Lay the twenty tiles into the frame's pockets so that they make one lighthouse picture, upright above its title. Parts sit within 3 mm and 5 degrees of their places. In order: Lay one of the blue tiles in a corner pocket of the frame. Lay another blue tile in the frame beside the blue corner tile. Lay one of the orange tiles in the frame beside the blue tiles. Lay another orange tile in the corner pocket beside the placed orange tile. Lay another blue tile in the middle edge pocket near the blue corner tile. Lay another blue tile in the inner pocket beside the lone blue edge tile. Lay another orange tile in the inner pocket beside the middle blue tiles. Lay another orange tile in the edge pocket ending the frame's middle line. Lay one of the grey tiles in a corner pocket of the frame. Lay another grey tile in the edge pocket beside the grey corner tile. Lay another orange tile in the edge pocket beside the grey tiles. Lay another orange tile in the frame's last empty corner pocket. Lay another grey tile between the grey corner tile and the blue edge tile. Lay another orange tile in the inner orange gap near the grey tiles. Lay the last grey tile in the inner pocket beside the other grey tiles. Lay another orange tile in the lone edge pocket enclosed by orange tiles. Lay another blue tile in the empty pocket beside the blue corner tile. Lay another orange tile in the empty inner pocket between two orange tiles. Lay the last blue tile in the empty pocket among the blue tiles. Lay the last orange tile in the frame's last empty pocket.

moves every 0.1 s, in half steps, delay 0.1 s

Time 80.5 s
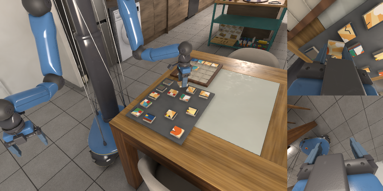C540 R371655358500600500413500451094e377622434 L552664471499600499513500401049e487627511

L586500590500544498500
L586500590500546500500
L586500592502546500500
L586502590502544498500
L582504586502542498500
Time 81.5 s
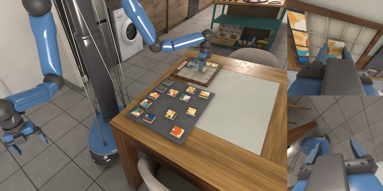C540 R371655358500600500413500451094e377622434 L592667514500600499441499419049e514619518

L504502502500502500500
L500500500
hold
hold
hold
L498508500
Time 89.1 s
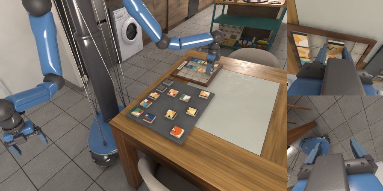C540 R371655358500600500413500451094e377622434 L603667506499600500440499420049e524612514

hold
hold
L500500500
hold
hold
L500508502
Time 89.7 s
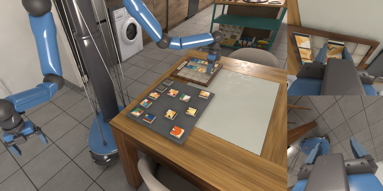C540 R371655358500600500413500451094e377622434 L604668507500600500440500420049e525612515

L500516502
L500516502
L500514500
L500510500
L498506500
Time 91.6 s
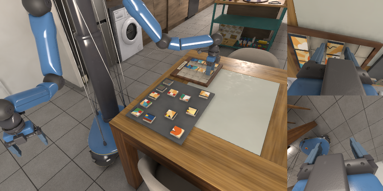C540 R371655358500600500413500451094e377622434 L604671507500600500440500420066e524612515

L449464480500502500500
L423474469
L406488460500502500500
L394496455500504500500
L388500453500504502500
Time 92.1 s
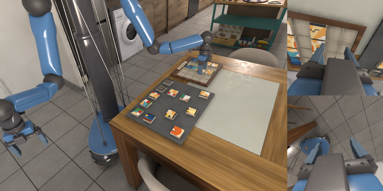C540 R371655358500600500413500451094e377622434 L585664499501600500439501421066e510620513

L388502453
L388502451500502502500
L386500451500504502500
L386500453
L386502453498504502500
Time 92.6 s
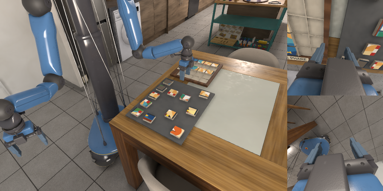C540 R371655358500600500413500451094e377622434 L554664485500600500436501423066e485627515

L388502453
L392504455500504502500
L398508457
L417512464
L439512473498502502500
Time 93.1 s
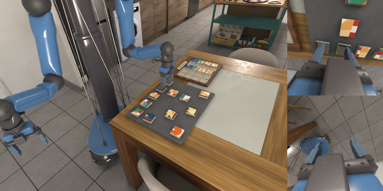C540 R371655358500600500413500451094e377622434 L525665473500600501434501425066e469628524

L463512484
L482510493
L492506498
L498500498500500500500
hold
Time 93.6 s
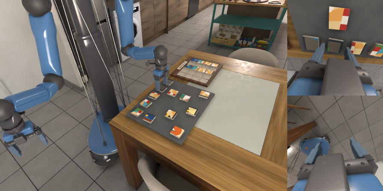C540 R371655358500600500413500451094e377622434 L517668470500600500434500425066e466627528

hold
L500500500
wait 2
L500508502
L498516502
L498518502
L500516502
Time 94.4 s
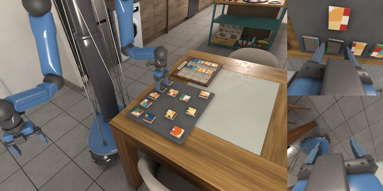C540 R371655358500600500413500451094e377622434 L517669470500600500434500425066e466627529

L500510500
L500504500
L500502500
hold
hold
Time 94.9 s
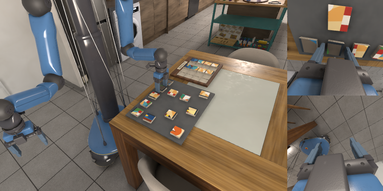C540 R371655358500600500413500451094e377622434 L517672470500600500434500425066e465627529

L500500500500500500470
hold
hold
hold
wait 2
L500496502
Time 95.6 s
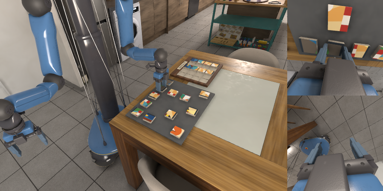C540 R371655358500600500413500451094e377622434 L517672470500600500434500425049e465627529

L504488504500502500500
L508478508500510500500
L523470523500526500500
L538468540500542500500
L554476554500558500500
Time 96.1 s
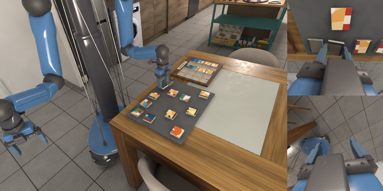C540 R371655358500600500413500451094e377622434 L521667474500600500424499435049e465627528

L563488565502572498500
L569494571502576498500
L569498573502576498500
L569500573502578498500
L569504573502580500500
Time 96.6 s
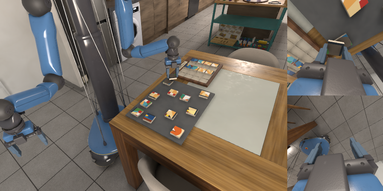C540 R371655358500600500413500451094e377622434 L539664492500600499400500498049e467628523

L569506571502580500500
L561510563500568498500
L546512548500552498500
L529510529502532498500
L513508513502516498500
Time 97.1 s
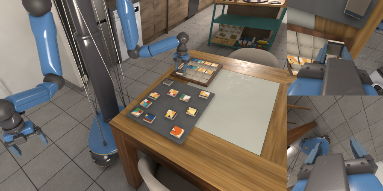C540 R371655358500600500413500451094e377622434 L554667509500600499418500557049e477628519

L504504504
hold
hold
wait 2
L500506502
L498514502
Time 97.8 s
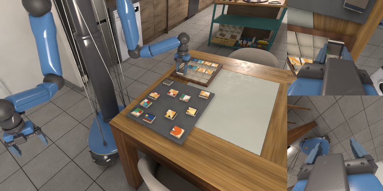C540 R371655358500600500413500451094e377622434 L555668510500600500420500560049e478628519

L498516502
L500514502
L500512500
L500508500
hold
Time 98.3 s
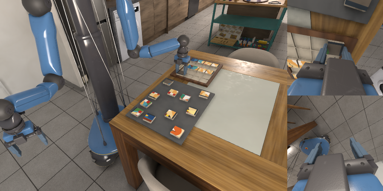C540 R371655358500600500413500451094e377622434 L555672510500600500420500560049e477628519

hold
L498500500500500500517
hold
L500500500
hold
L500498500
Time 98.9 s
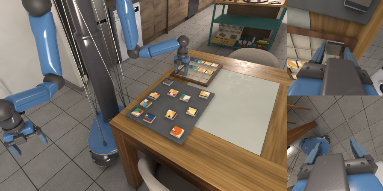C540 R371655358500600500413500451094e377622434 L555672510500600500420500560066e477628519

L496488496
L490478490
L477470475
L462466456500502500500
L445476431
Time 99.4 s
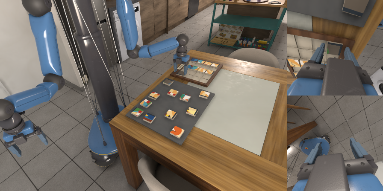C540 R371655358500600500413500451094e377622434 L552668507500600500420500560066e476628519

L428488415
L420494406
L416498402498502502500
L414502400
L416502400498502502500
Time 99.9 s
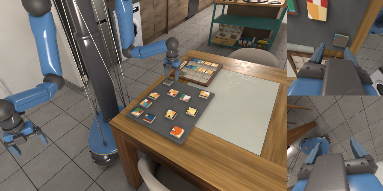C540 R371655358500600500413500451094e377622434 L533664484501600501421500561066e467628524

L414500400
L414500398498502502500
L414500398
L416500398498502502500
L416500398
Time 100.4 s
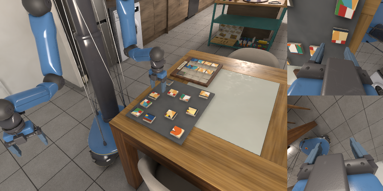C540 R371655358500600500413500451094e377622434 L509664456501600500422500563066e472628523

L414500398498502502500
L416502400
L424506407500502502500
L437510425
L452510444498502502500
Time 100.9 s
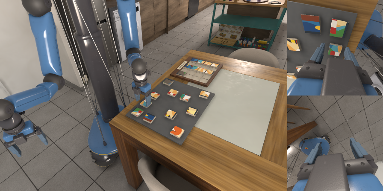C540 R371655358500600500413500451094e377622434 L487665429500600501423500564066e476627505

L474510465
L489508483
hold
L498500500
hold
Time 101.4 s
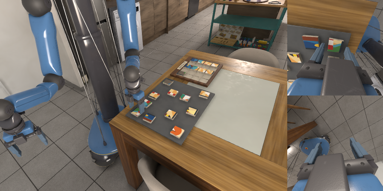C540 R371655358500600500413500451094e377622434 L480667421500600500424500565066e475625499

hold
hold
L500508500
L500516502
L500518502
L500516500
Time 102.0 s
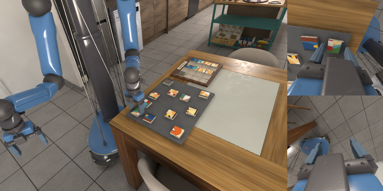C540 R371655358500600500413500451094e377622434 L479670421500600500424500565066e475626499

L500510500
L500506500
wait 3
L500498500500500500470
hold
hold
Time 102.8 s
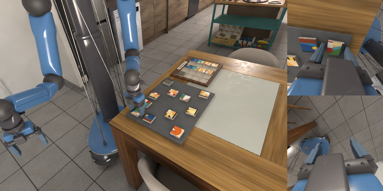C540 R371655358500600500413500451094e377622434 L479672421500600500424500565066e475626500

hold
hold
hold
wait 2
L502494502
L504484506500498500500
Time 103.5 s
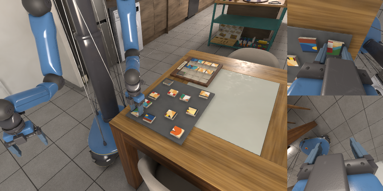C540 R371655358500600500413500451094e377622434 L479672421500600500424500565049e475626500

L515474515500492500500
L531466529500482500500
L548470546500474500500
L565482563500464498500
L579492574502458498500
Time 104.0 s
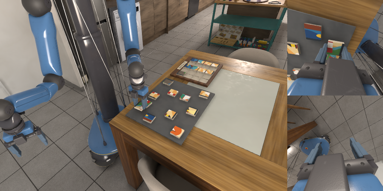C540 R371655358500600500413500451094e377622434 L486665427499600499416500555049e476627504

L585498578502456500500
L587500578500454500500
L587500580500452498500
L586500582502452498500
L586500582502454498500
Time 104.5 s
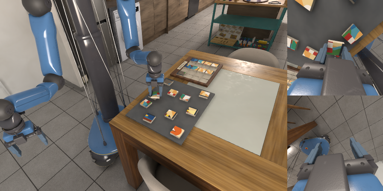C540 R371655358500600500413500451094e377622434 L509664448499600499401500514049e475628517

L589500580502454498500
L589500580502454498500
L589500580502454498500
L589500580500452498500
L589500580500452500500
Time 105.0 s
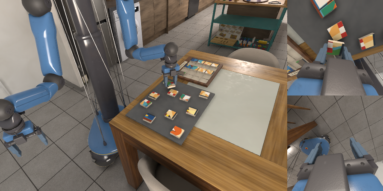C540 R371655358500600500413500451094e377622434 L533664471500600500405500470049e474628519

L586500582502454500500
L587502580502454498500
L585504576502456498500
L573508567502462498500
L558512553502470498500
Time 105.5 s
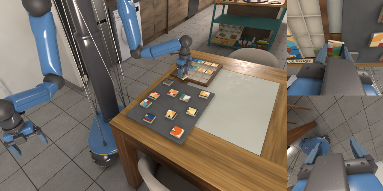C540 R371655358500600500413500451094e377622434 L557665493499600499427499432049e484627517

L541512534502480500500
L523508519500488500500
L508504508
L502502502
hold
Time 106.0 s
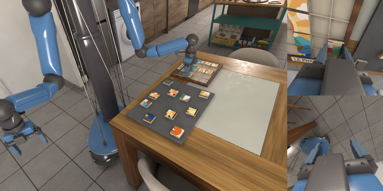C540 R371655358500600500413500451094e377622434 L566668502500600500440499420049e490626517

hold
hold
hold
L500506500
L500514500
L500516500
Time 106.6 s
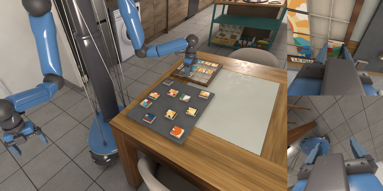C540 R371655358500600500413500451094e377622434 L566669502500600500440500420049e490626517

L500514500
L500510500
L498506500
L498504500
hold
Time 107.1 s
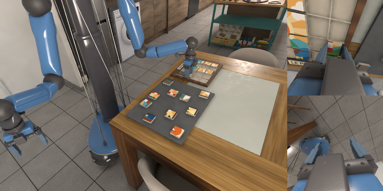C540 R371655358500600500413500451094e377622434 L566672502500600500440500420049e489627517

hold
L500500500
hold
hold
hold
L500500500500500500517
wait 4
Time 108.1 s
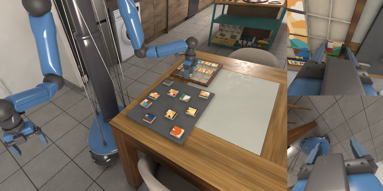C540 R371655358500600500413500451094e377622434 L566672501500600500440500420066e489627517

hold
L498496500
L496486498
L486476489
L469468477
L452470462
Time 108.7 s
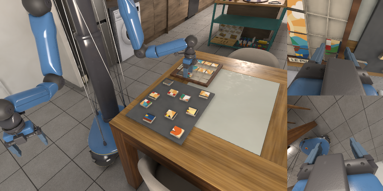C540 R371655358500600500413500451094e377622434 L564668500500600500440500420066e488627517

L434480449
L419490438
L411496430
L409500428
L409500430
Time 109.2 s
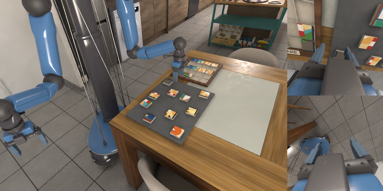C540 R371655358500600500413500451094e377622434 L543664483500600500440501420066e476628518

L407500430
L407502428
L409502428
L413504432
L421508438
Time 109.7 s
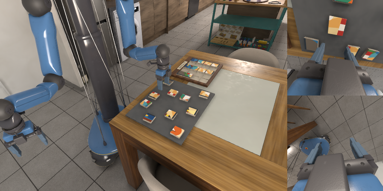C540 R371655358500600500413500451094e377622434 L518664464501600500440501420066e470628524

L438512451
L458512464
L475510479
L488508491
L496504498
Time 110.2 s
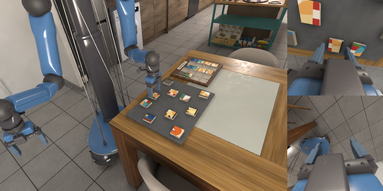C540 R371655358500600500413500451094e377622434 L505667454500600500440500420066e472628524

hold
hold
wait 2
L500508500
L500516502
L500518502
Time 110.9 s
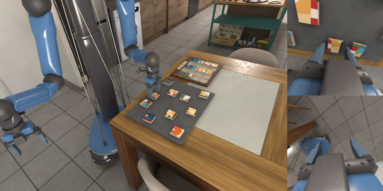C540 R371655358500600500413500451094e377622434 L505669454500600500440500420066e472628524

L500516500
L500510500
L500504500
L500502500
hold
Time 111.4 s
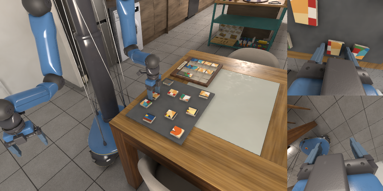C540 R371655358500600500413500451094e377622434 L505672454500600500440500420066e471628525

hold
L500500500500500500470
hold
hold
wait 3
L502498500
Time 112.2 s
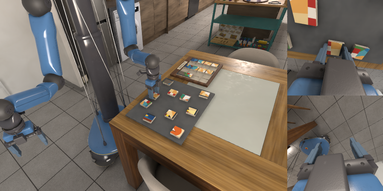C540 R371655358500600500413500451094e377622434 L505672454500600500440500420049e471628525

L504488502
L510478506
L527470515
L549466528
L574474539
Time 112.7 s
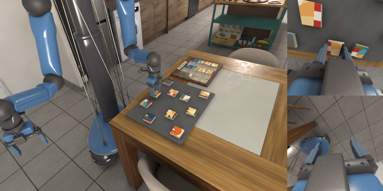C540 R371655358500600500413500451094e377622434 L508668455500600500440500420049e471628524

L592488550
L604496557
L608498559
L608500559
L609500561
